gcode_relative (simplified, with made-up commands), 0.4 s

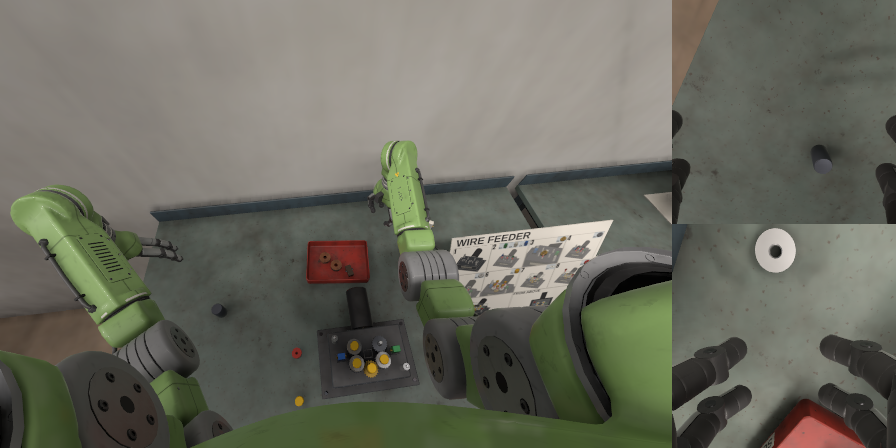R 570 -237 96, 0 0 -100, -88 -47 0, 46, tips 18 -31 147, 18 31 147, -18 32 147, -18 -31 147. L 418 423 206, 0 0 -100, 49 -87 0, 126, tips 18 74 147, 18 -74 147, -18 -74 147, -18 74 147. Base. Head -8 58. Camera 102 -9 825, 52 -7 -85, -14 -99 0

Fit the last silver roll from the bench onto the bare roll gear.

T1 G91 G1 X27.1 Y-48.4 Z-11.2 A0.3 B-0.1 C-7.1 S46.3
